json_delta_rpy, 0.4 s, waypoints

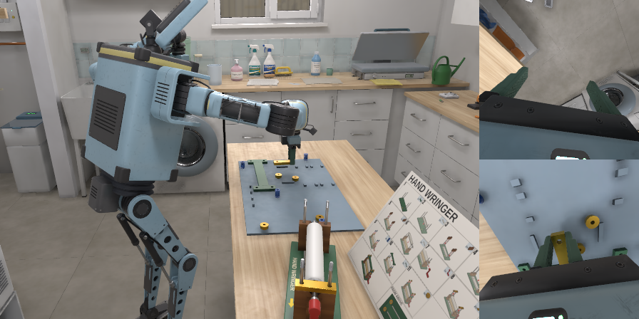R 469 -367 69, 1 0 -100, -61 -79 0, 23. L 388 304 335, 0 0 -100, 0 100 0, 110. Base. Camera -684 -1319 689, 62 69 -38, 74 -67 -1

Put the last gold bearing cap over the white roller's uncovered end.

{"right": {"position": {"x": -90.8, "y": -108.1, "z": 37.7}, "rotation": {"roll": 0.5, "pitch": 0.7, "yaw": -4.0}, "grip": 0.00}, "left": {"position": {"x": -0.3, "y": 0.0, "z": 0.1}}}
